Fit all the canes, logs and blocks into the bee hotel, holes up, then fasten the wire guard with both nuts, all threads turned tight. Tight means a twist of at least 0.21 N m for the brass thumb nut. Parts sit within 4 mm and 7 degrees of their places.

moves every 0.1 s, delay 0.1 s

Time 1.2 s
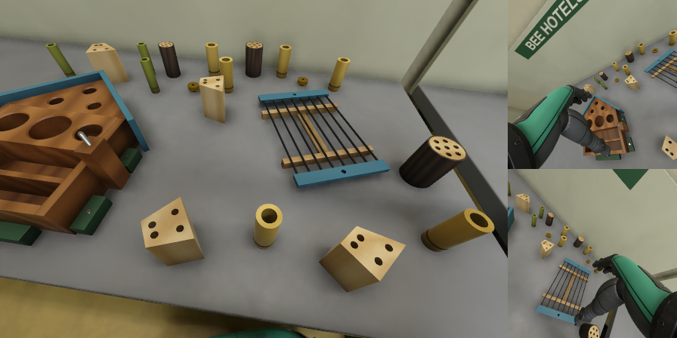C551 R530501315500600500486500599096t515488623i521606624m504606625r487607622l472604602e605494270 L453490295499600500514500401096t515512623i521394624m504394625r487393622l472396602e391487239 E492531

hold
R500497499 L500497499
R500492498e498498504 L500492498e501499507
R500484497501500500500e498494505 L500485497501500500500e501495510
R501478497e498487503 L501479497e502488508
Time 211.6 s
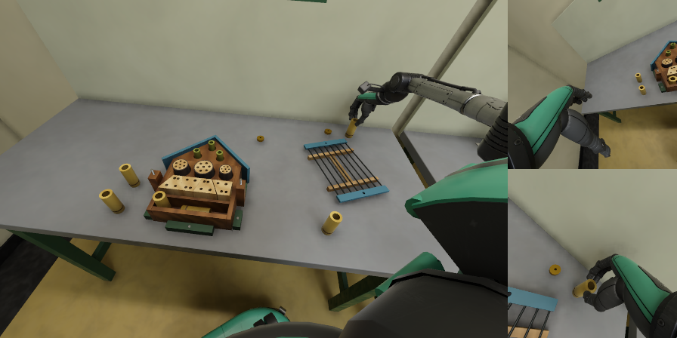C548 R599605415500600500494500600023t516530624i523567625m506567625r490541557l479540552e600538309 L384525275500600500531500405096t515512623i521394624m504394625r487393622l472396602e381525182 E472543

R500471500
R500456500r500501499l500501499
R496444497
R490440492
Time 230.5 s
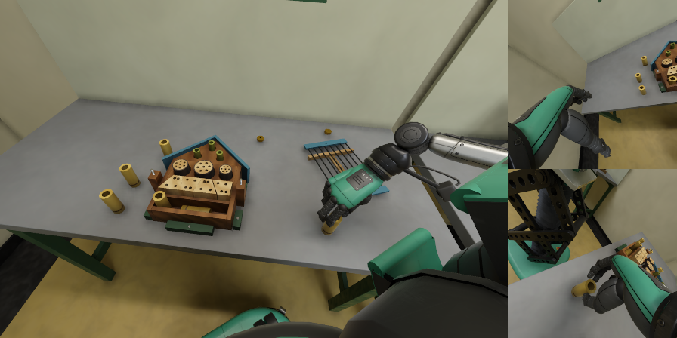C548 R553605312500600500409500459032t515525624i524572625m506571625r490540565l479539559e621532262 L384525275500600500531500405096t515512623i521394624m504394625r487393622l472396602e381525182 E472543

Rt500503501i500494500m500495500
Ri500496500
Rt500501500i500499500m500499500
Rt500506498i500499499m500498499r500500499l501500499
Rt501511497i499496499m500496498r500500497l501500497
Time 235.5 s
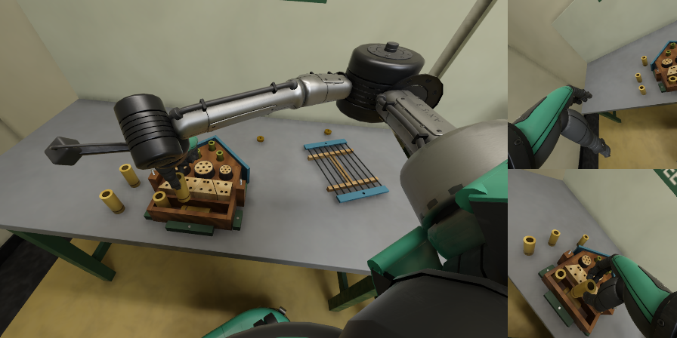C548 R462583321500600500475500597023t515528624i524566625m506567625r490543556l478541551e547532330 L384525275500600500531500405096t515512623i521394624m504394625r487393622l472396602e381525182 E472543

R501508500501500500500
R501511500
R499512500
R497511500
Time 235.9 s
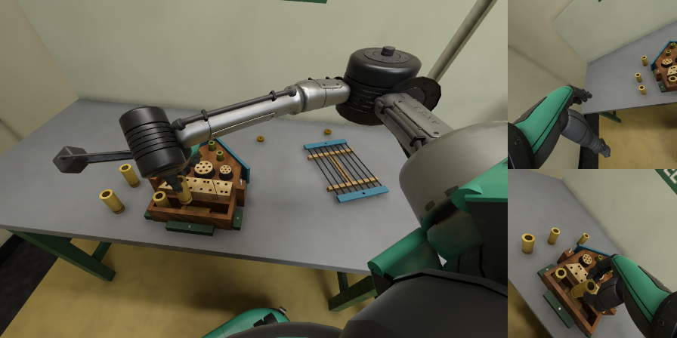C548 R463586321500600501475499597023t515528624i524566625m506567625r490543556l478541551e547533330 L384525275500600500531500405096t515512623i521394624m504394625r487393622l472396602e381525182 E472543

R496507500
R498504500
R499502500
R500501500
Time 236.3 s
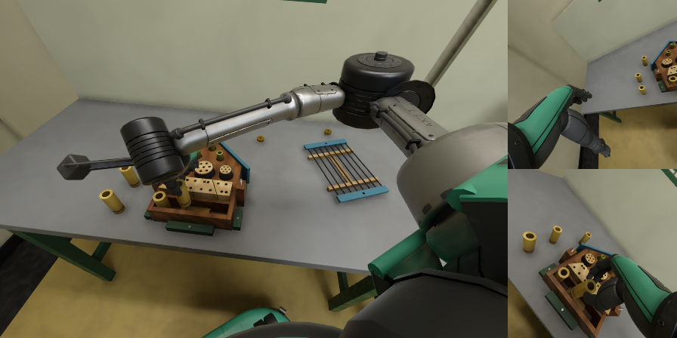C548 R461589321500600501475499597023t515528624i524566625m506567625r490543556l478541551e546535330 L384525275500600500531500405096t515512623i521394624m504394625r487393622l472396602e381525182 E472543

hold
hold
R500502500
R500504501
R500506501e500499500
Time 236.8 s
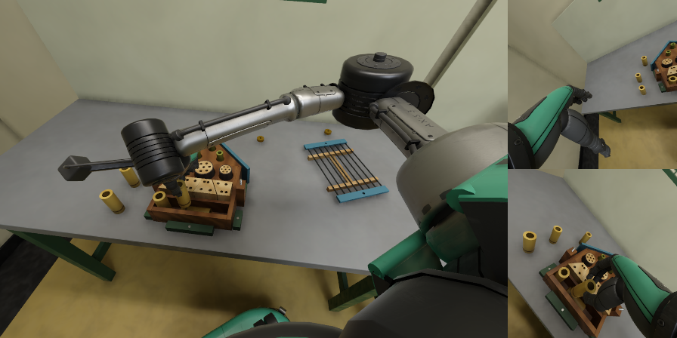C548 R461590321500600501475499597023t515528624i524566625m506567625r490543556l478541551e546535330 L384525275500600500531500405096t515512623i521394624m504394625r487393622l472396602e381525182 E472543

R500507500
R500507499
R500507499
R500505500
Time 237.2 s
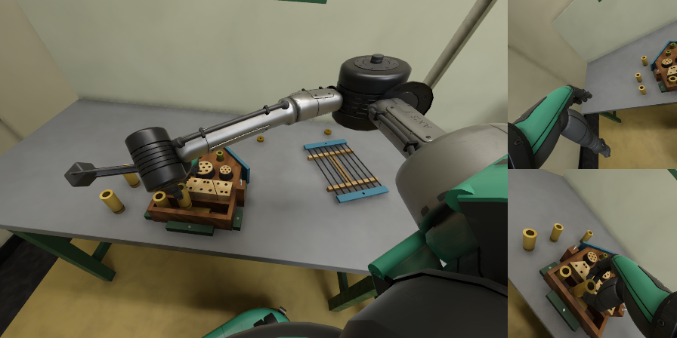C547 R461593321500600501475499597023t515528624i524566625m506567625r490543556l478541551e546536330 L384525275500600500531500405096t515512623i521394624m504394625r487393622l472396602e381525182 E472543

hold
hold
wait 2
R500503500
R500508500500500501500
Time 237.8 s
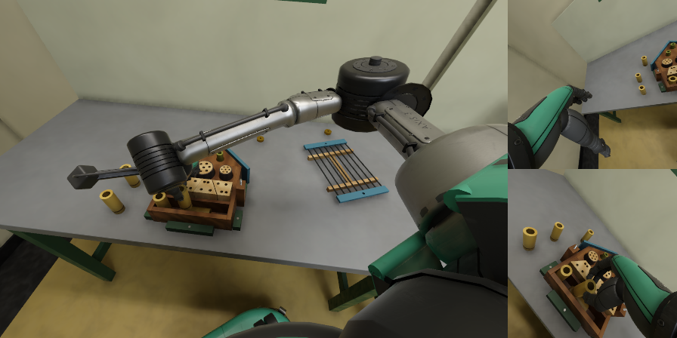C547 R461594321500600501475499597023t515528624i524566625m506567625r490543556l478541551e546537330 L384525275500600500531500405096t515512623i521394624m504394625r487393622l472396602e381525182 E472543

R500514500
R501516500
R501512500
hold
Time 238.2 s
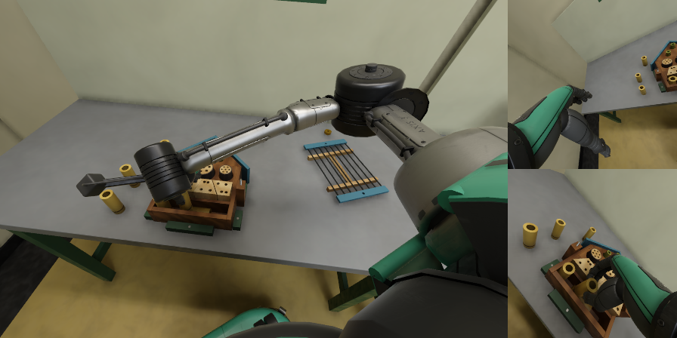C547 R461599321499600501475498597023t515528624i524567625m506566625r490543556l478541551e546539330 L384525275500600500531500405096t515512623i521394624m504394625r487393622l472396602e381525182 E472543

R500502500
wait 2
R500496500i499494499
R500490500
R500481500
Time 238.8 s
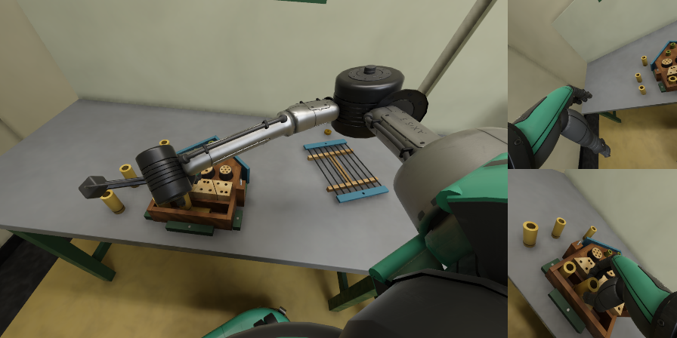C547 R461599321499600501475498597023t515528624i524567625m506566625r490543556l478541551e546539330 L384525275500600500531500405096t515512623i521394624m504394625r487393622l472396602e381525182 E472543

R500477500e500487501
R500481500t502507499i499495498
R501488500
R501494499m500498499
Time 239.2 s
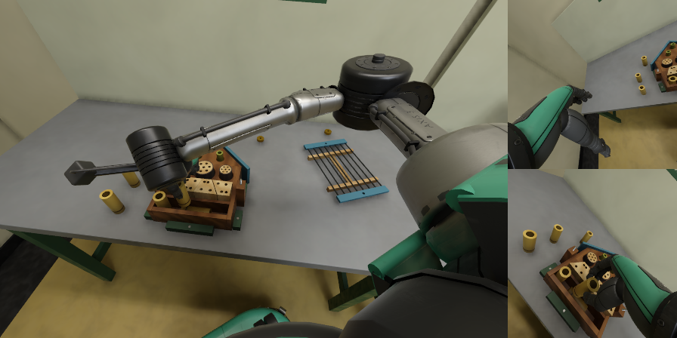C548 R461591321499600502475498597023t515528624i524566625m506566625r490543556l478541551e546535330 L384525275500600500531500405096t515512623i521394624m504394625r487393622l472396602e381525182 E472543

Rt501507498i499496499
Rt500507498
R499499500
Rt500509498i499495499m500497499
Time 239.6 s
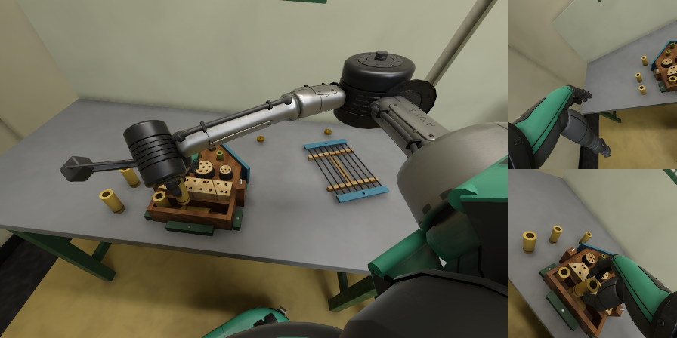C548 R461590321499600501475498597023t516528624i524567625m506566625r490543556l478541551e547535330 L384525275500600500531500405096t515512623i521394624m504394625r487393622l472396602e381525182 E472543

R500499500t501510498i499494499
Rt501511498m500496499
hold
R500498500t501509498m500497499
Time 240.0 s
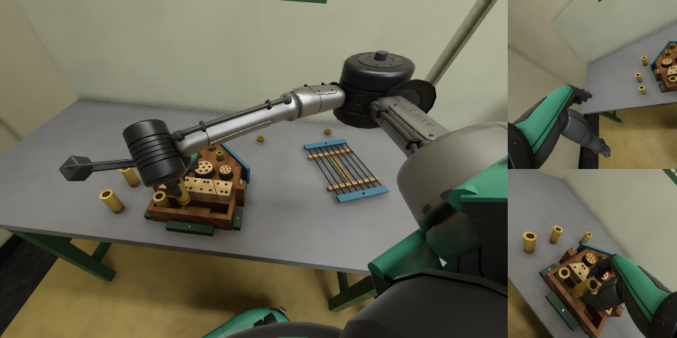C548 R461590321499600501475498597023t515528624i524567625m506566625r490543556l478541551e546535330 L384525275500600500531500405096t515512623i521394624m504394625r487393622l472396602e381525182 E472543

R500491500t501507498i499495498
R502482502t500505499i499496499m500498500
R512471511t500504499i499497499m500499500r500499501l501500501
R523466522t500506499
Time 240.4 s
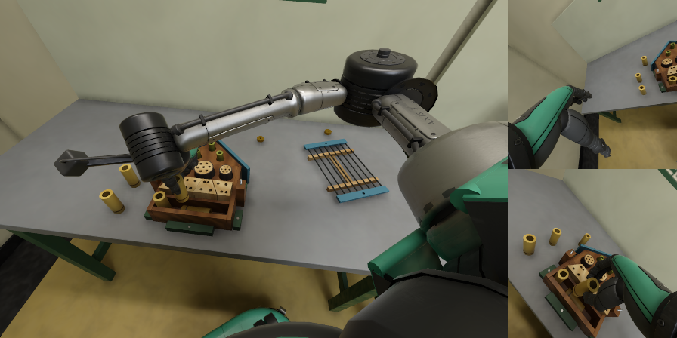C548 R461586322499600501475498597023t515528624i524567625m506566625r490543556l478541551e547533330 L384525275500600500531500405096t515512623i521394624m504394625r487393622l472396602e381525182 E472543

R537474535e549487495
R546487544r500500501e561494490
R551496549499500500500t501505499i500496499m500498499e563500484
R551498550e559500479
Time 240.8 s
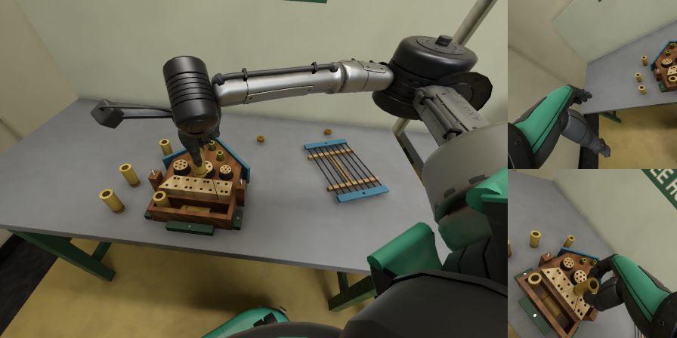C548 R474576334499600501475499597024t515528625i523567625m506566625r490542557l478541552e565529328 L384525275500600500531500405096t515512623i521394624m504394625r487393622l472396602e381525182 E472543

R551499549500501500500
R550500548
R549509547
R545518544
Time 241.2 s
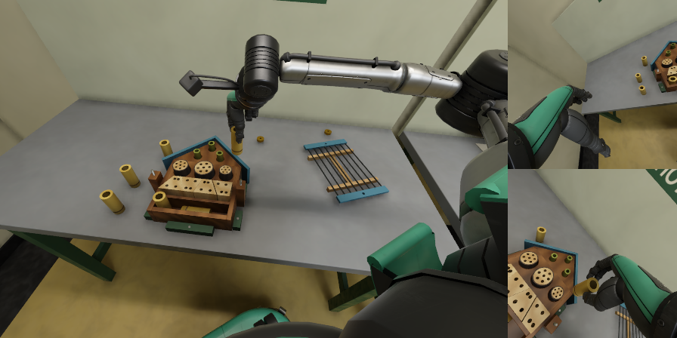C547 R495576354499600500476499597024t515528625i524567625m506566625r490542558l478541552e587530319 L384525275500600500531500405096t515512623i521394624m504394625r487393622l472396602e381525182 E472543

R531538530
R515554514
R503556503500500500500
R499547500e494509504
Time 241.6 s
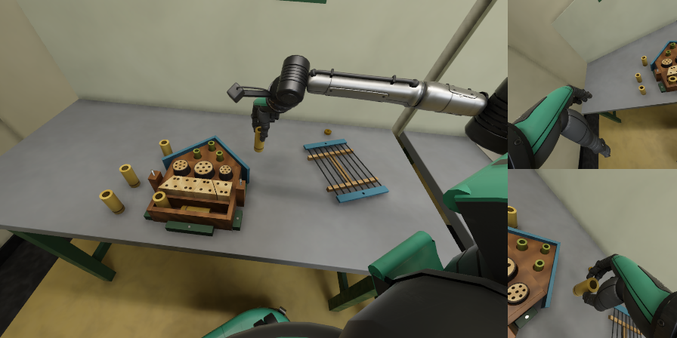C548 R508590367499600500476500597024t515528625i524567625m506566625r490542558l478541552e595534313 L384525275500600500531500405096t515512623i521394624m504394625r487393622l472396602e381525182 E472543

R499531499
R499518499
R500508499
R500504500
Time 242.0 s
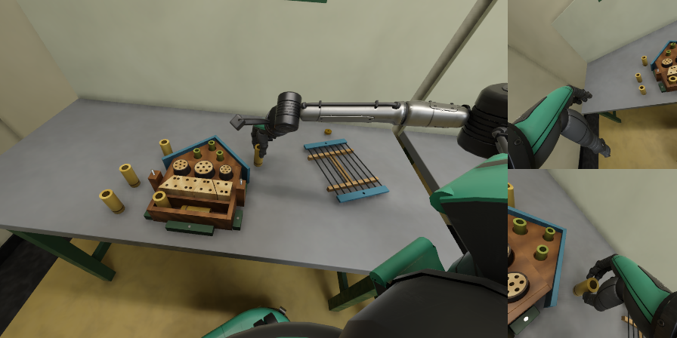C548 R508604367499600500476500597024t515528625i524567625m506566625r490542558l478541552e594537314 L384525275500600500531500405096t515512623i521394624m504394625r487393622l472396602e381525182 E472543

R500501500
hold
hold
R500500500t500506498
hold
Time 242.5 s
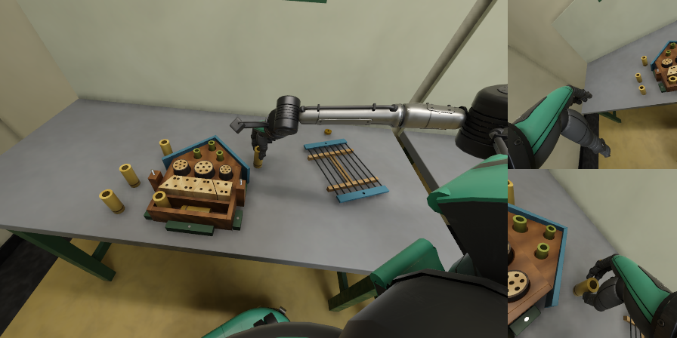C548 R508605367499600500476500597024t515528625i524567625m506566625r490542558l478541552e593537314 L384525275500600500531500405096t515512623i521394624m504394625r487393622l472396602e381525182 E472543

hold
R499502500499500499500t500509498i499495499m500497499r500500499
R498505499t501511498i499494499m500496499
R499507499t501512497i499493498l500500499
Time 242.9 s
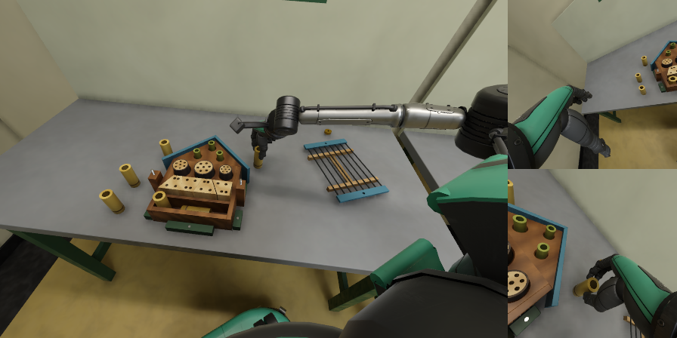C548 R508606367499600500476500597023t515528624i524567625m506566625r490542558l478541552e593537315 L384525275500600500531500405096t515512623i521394624m504394625r487393622l472396602e381525182 E472543

R499506499t501511497r500501499
Rt501509498i499494499
R500502499t501508498i499495499m500497499
Rt501507498
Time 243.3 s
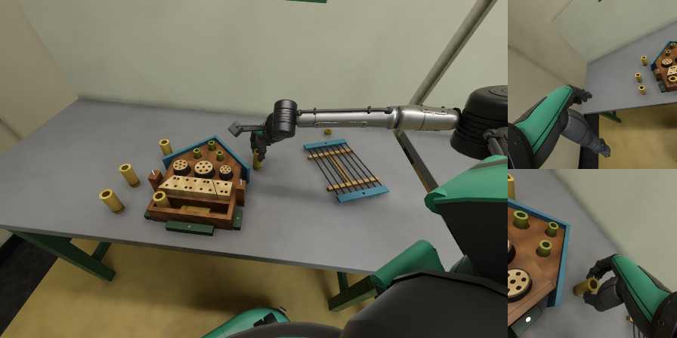C548 R508608367500600499476501597023t515529624i524567625m506566625r490543557l478541551e592538315 L384525275500600500531500405096t515512623i521394624m504394625r487393622l472396602e381525182 E472543

hold
Rt501506499
hold
Rt501505499i499496499m500498500
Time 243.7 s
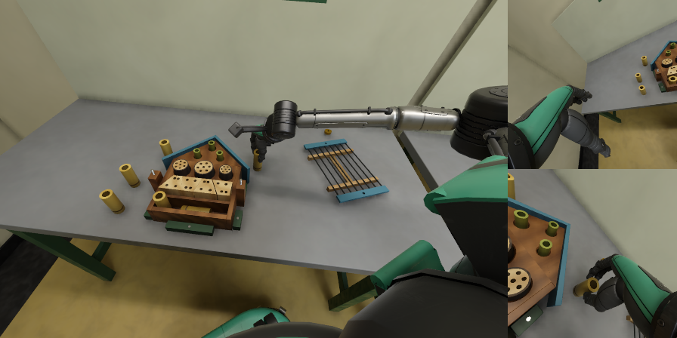C548 R508608367500600499476501597023t515528624i524567625m506566625r490543556l478541551e592538315 L384525275500600500531500405096t515512623i521394624m504394625r487393622l472396602e381525182 E472543

Rt500502500i500499500m500499500
Rt500500499i500501500m500501500
Rt500499500i500502500m500502500
Rt500499500i500502500m500503500
Rt500498500i500503500m500503500
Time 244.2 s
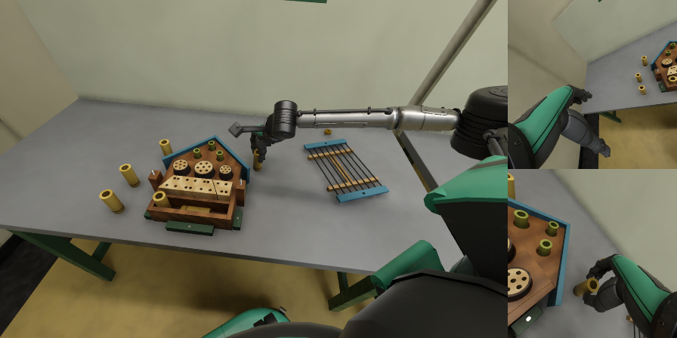C548 R508608367500600499476501597026t515526624i524568625m506567625r490543556l478541551e592538315 L384525275500600500531500405096t515512623i521394624m504394625r487393622l472396602e381525182 E472543

Rt500494500i500506500m500506500r500499501l500499501
Rt500489500i500511500m500510500r500499502l500499504
Rt500490500m500510500r500497504l500499503
Rm500506500r500498506l501499506
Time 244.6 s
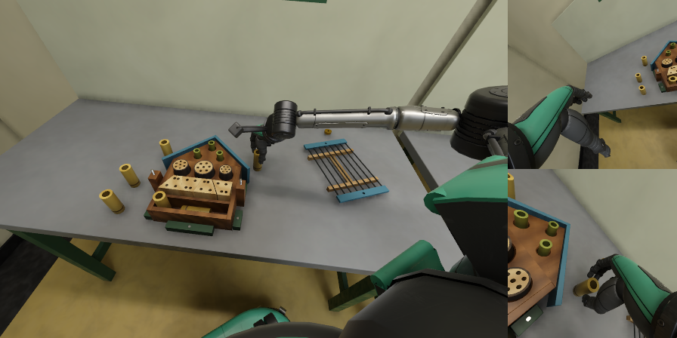C548 R508608367500600499476501597039t515521624i524575625m506574625r490542558l478540553e592538315 L384525275500600500531500405096t515512623i521394624m504394625r487393622l472396602e381525182 E472543

Rr500500504
Rr500500504l501499504
Rt501499500l500500502
Rr500500502
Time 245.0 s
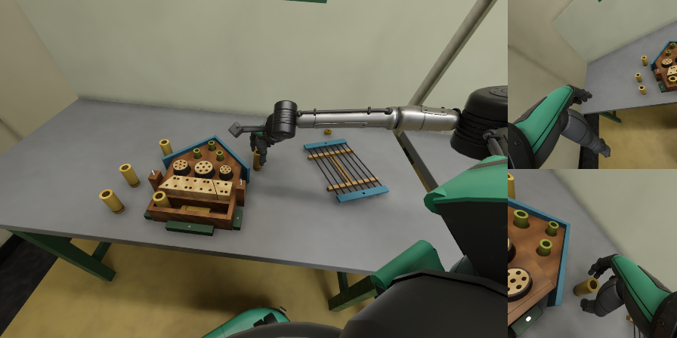C548 R508608367500600499476501597051t515514624i524580625m506580625r490541564l479539559e592538315 L384525275500600500531500405096t515512623i521394624m504394625r487393622l472396602e381525182 E472543

Rr500500502
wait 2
R500492500
R500483500
R500468500
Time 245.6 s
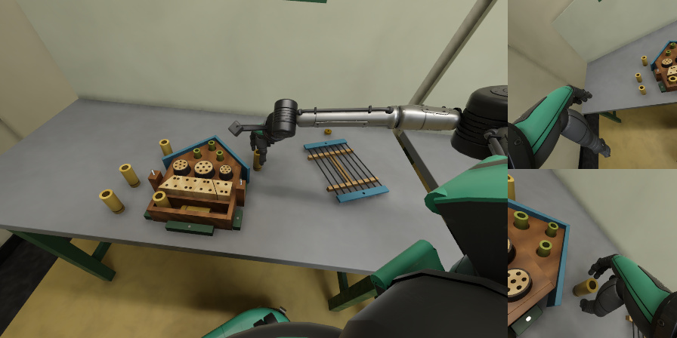C548 R508607367500600499476501597051t515514624i524580625m506580625r490540566l478539560e592538315 L384525275500600500531500405096t515512623i521394624m504394625r487393622l472396602e381525182 E472543

R500458500
R500456500500500499500
R500462500
R500473500
